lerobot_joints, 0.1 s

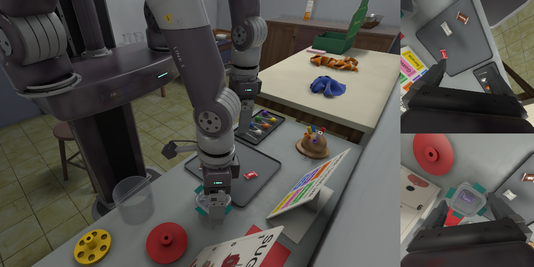R joints -14 39 31 87 0 23 -26, 452 -92 73, 1 0 -100, -65 76 0, 94. L joints -10 21 28 111 1 20 52, 383 131 147, 0 -1 -100, -69 72 -1, 94. Torso joints 619. Base. Camera 608 -345 468, -49 64 -59, 80 60 0
{"right_j1.pos": -13.9, "right_j2.pos": 38.9, "right_j3.pos": 30.6, "right_j4.pos": 87.0, "right_j5.pos": -0.1, "right_j6.pos": 22.9, "right_j7.pos": -26.1, "right_grip.pos": 100, "left_j1.pos": -10.0, "left_j2.pos": 20.8, "left_j3.pos": 27.6, "left_j4.pos": 111.3, "left_j5.pos": 1.4, "left_j6.pos": 19.8, "left_j7.pos": 52.5, "left_grip.pos": 100, "t1.pos": 619.0, "forward.pos": 0.0, "left.pos": 0.0, "turn_left.pos": 0.0}

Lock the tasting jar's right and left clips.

{"right_j1.pos": -14.0, "right_j2.pos": 37.6, "right_j3.pos": 30.4, "right_j4.pos": 87.8, "right_j5.pos": -0.1, "right_j6.pos": 23.7, "right_j7.pos": -26.0, "right_grip.pos": 100, "left_j1.pos": -10.0, "left_j2.pos": 20.8, "left_j3.pos": 27.6, "left_j4.pos": 111.3, "left_j5.pos": 1.4, "left_j6.pos": 19.8, "left_j7.pos": 52.5, "left_grip.pos": 100, "t1.pos": 619.0, "forward.pos": 0.1, "left.pos": 0.0, "turn_left.pos": 0.0}
